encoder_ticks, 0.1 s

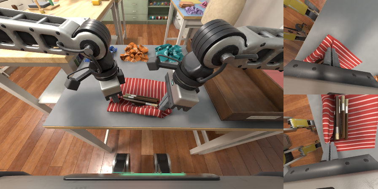R joints 88 43 -82 136 -87 80 5, 287 -70 64, 0 26 -96, 100 -3 -1, 2. L joints 103 36 -101 125 -83 81 -160, 329 97 45, 0 -1 -100, 92 39 0, 2. Torso joints 287. Base. Head 0 53. Camera 114 0 352, 61 0 -80, 0 -100 0
3052,2540,1113,3594,1059,2962,2101,2,3224,2460,896,3471,1104,2967,233,2,287,0,0,2048,2049,2648

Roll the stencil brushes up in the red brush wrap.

3046,2543,1120,3545,1101,2971,2052,5,3225,2464,907,3445,1138,2976,246,6,287,0,0,2048,2048,2648
